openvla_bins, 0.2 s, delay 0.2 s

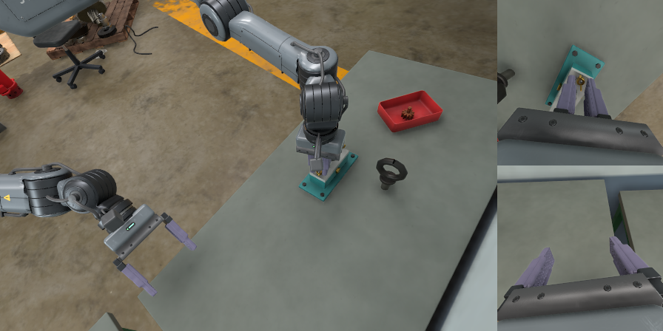R -150 195 530, 70 71 9, -60 64 -48, 94. L 175 4 673, 19 58 79, -90 -22 38, 19. Base. Camera 1456, -20 -58 -79

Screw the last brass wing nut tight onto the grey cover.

128 128 128 128 128 128 255 129 128 128 144 176 193 29 128 128 128
